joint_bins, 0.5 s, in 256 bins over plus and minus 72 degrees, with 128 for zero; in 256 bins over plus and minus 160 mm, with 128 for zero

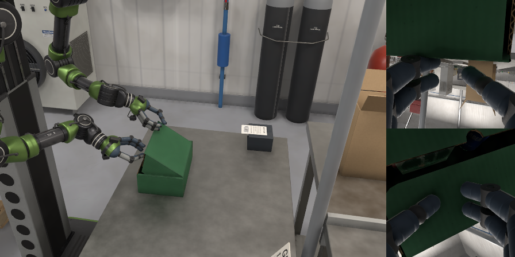R joints -62 -24 108 -62 -77 -2, 389 6 144, 82 43 -38, -34 90 29, 21, tips 0 -19 145, 12 19 146, -12 19 146. L joints -31 -32 122 -65 -57 -33, 437 129 200, 83 -30 -47, 34 94 0, 22, tips 0 20 146, 12 -19 146, -12 -19 146. Torso joints 719. Base. Camera 775 -1082 943, -14 84 -52, 98 17 1

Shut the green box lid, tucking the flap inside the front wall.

115 118 133 128 119 138 50 128 127 128 128 128 128 128 128 128 123 127 121 123 127 139 43 128 128 128 128 128 128 128 128 128 128 128 128 128
